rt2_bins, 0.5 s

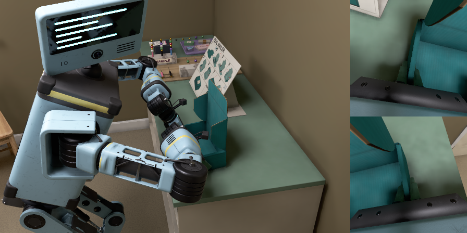R 495 -84 33, 59 5 -81, 8 -100 0, 9. L 465 144 28, 57 5 -82, 8 -100 0, 9. Base. Camera 233 -1115 918, 12 84 -53, 98 -17 -5

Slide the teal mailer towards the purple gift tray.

0 128 128 116 128 128 128 240 128 128 128 128 128 128 239 128 128 128
